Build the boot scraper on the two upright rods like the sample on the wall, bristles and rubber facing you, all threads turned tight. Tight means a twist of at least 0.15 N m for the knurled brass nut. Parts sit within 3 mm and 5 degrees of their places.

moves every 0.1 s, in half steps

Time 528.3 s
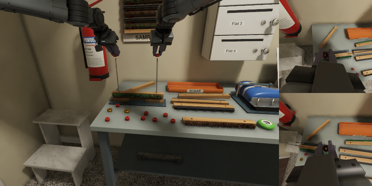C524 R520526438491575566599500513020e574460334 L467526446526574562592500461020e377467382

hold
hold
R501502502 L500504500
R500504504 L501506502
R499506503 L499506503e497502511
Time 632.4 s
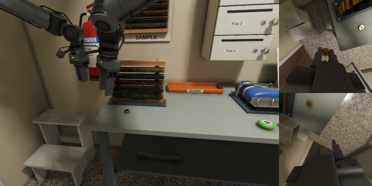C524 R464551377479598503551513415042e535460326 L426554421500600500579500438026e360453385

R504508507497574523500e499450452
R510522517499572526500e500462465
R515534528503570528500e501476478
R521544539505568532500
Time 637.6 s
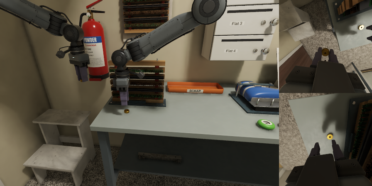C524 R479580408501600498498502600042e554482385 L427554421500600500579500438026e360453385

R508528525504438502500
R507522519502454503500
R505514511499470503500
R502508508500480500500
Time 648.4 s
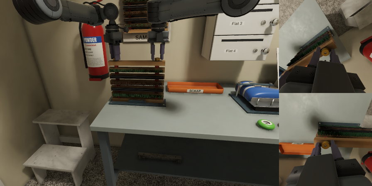C524 R521533436500600500400500491035e575477376 L466533443500600500442500582035e426478372

R502502499500466500500 L500502500500462500500
R502504499500424500500 L500504500500420500500
R499504498500402500500 L497504499500396500500
R498500501500398500500 L500500500500392500500
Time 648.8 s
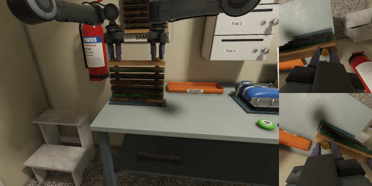C524 R521534435500600500416500446035e573477372 L466534443500600500410500543035e420478373

R500500500500398500500 L500500500500390500500
R500500500500400500500 L500500500500390500500
R500500500501400502500 L500500500500390500500
R501498502501398502500 L500500500500392500500
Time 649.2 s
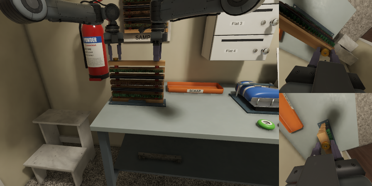C524 R521534436500600500477500403035e570477366 L466533443500600500408500461035e413478374

R500500500500398500500 L500500500500392500500
R500500500500400500500 L500500500500390500500
R500500500500400500500 L501498502500390500500
R499500498500398500500 L500500500500392500500
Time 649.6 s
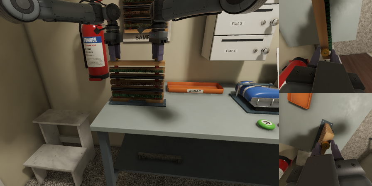C524 R521533436500600500552500414035e567477361 L466533443500600500467500406035e407477375

R500500500500398500500 L500500500500392500500
R498500501500398500500 L500500500500390500500
R498500501500400500500 L500500500500390500500
R500498500501400502500 L500500500500392500500
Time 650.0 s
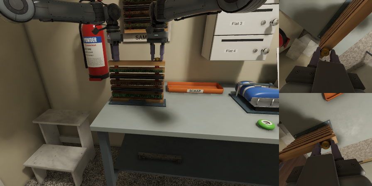C524 R521533436500600500597500475035e564476357 L466533443500600500548500412035e402477379

R502500499500398500500 L500500500500392500500
R500500500500398500500 L499500498500390500500
R501500502500400500500 L500500500500392500500
R500500500500400500500 L500500500500392500500
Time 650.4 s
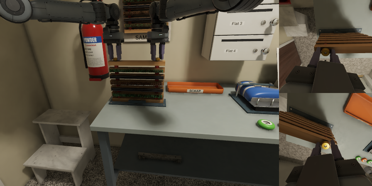C524 R521533436500600500587500550035e559476353 L466533443500600500597500476035e398477383

R500500500500398500500 L500500500500390500500
R500500500500398500500 L500498500500390500500
R500500500500400500500 L500500500500392500500
R500500500500400500500 L500500500500392500500
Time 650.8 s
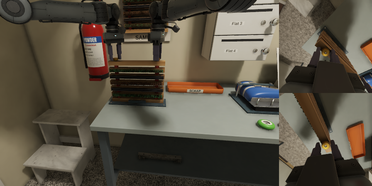C524 R521533436500600500527500596035e553476351 L466533443500600500583500556035e396478389

R500500500500400500500 L500500500500392500500
R500500500500398500500 L500500500500392500500
R500498500500398500500 L503500501500392500500
R500498500500402500500 L500498500500394500500
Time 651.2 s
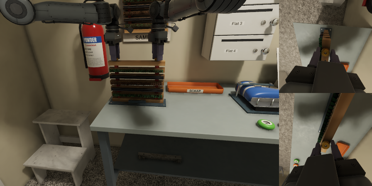C524 R521533436500600500451500587035e547476351 L466533443500600500515500599035e395478396

R500500500500436500500 L498500501500428500500
R500500500500476500500 L500500500500472500500
hold
R500500500500500500477 L500500500500502500477
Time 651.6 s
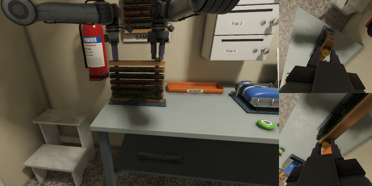C524 R521533436500600500428500569035e544477352 L466533443500600500482500598035e395478398

hold
hold
hold
hold
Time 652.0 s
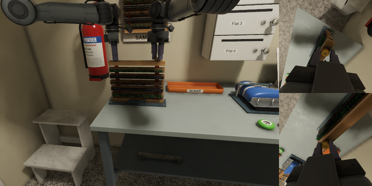C524 R521533436500600500428500569026e544477352 L466533443500600500483500599026e395478398

hold
R500500500500504500500 L502500499500502500500
R500500500500536500500 L502500499500536500500
R500500500500580500500 L502500499500580500500
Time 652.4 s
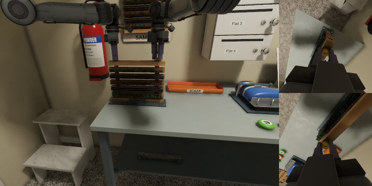C524 R521533436500600500436500577026e545476351 L466533443500600500494500600026e395478398

R500500500500602500500 L502500499500602500500
R500500500500606500500 L502500499499606498500
R500500500500606500500 L502500499499606498500
R500500500500606500500 L502500499500608500500
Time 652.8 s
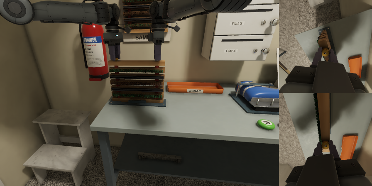C524 R521533436500600500510500599026e552476351 L466533443500600500566500575026e396478391

R500500500500608500500 L501500497500608500500
R500500500500608500500 L501500497500606500500
R500500500500606500500 L501500497498606501500
R500500500500606500500 L499500498498608501500
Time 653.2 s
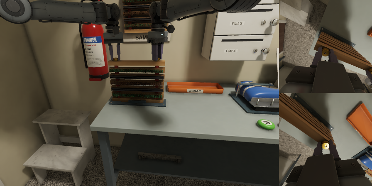C524 R521533436500600500580500560026e558476353 L466533443500600501600500503026e397477385

R500500500500606500500 L499500498498608501500
R500500500500606500500 L499500498500606500500
R500500500500606500500 L498500497500606500500
R500500500500606500500 L498500497498606501500
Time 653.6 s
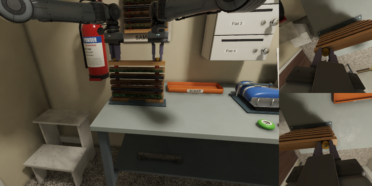C524 R521533436500600500599500484026e563476356 L466533443501600501570500429026e401477380

R500500500500606500500 L497500499498606501500
R500500500500606500500 L497500499498608501500
R500500500500606500500 L497500499501606502500
R500500500500606500500 L497500499501606502500
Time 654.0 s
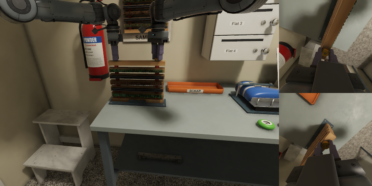C524 R521533436500600500556500417026e567476360 L466533443500600500497500400026e405477377

R500500500500606500500 L497500499500606500500
R500500500500608500500 L497500499500606500500
R500500500500608500500 L497500499501606502500
R500500500500606500500 L498500501501606502500
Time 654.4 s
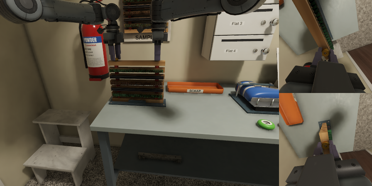C524 R521533436500600500478500403026e570477365 L466533443500600500425501434026e411478374

R500500500500606500500 L498500501500608500500
R500500500500606500500 L498500501500606500500
R500500500500606500500 L498500501500606500500
R500500500499604498500 L498500501500604500500
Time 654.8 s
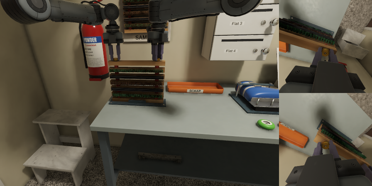C524 R521533436500600500414500449026e573477371 L466533443501600500400501509026e418478373

R500500500499570498500 L498500501501570502500
R500500500500526500500 L498500501500526500500
R500500500500504500500 L498500501500504500500
hold
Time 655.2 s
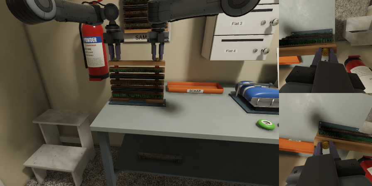C524 R521533436500600500402500478026e574477374 L466533443500600500408500540026e421478372

R500500500500500500510 L500500500500500500510
R500500500500500500509
hold
hold
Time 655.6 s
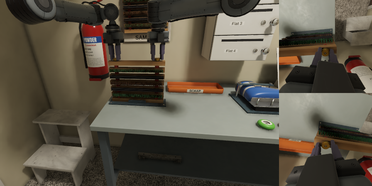C524 R521533436500600500402500478035e574477374 L466533443500600500408500540033e421478372

hold
hold
R500500500500496500500 L501500502500496500500
R500500500500464500500 L500500500500462500500
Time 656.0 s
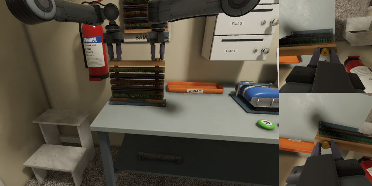C524 R521533436500600500404500473035e574477374 L466533443500600500406500535036e421478373

R500500500500422500500 L500500500500418500500
R499500498500400500500 L500500500500396500500
R500500500500396500500 L500500500500392500500
R501500502500396500500 L500500500500390500500
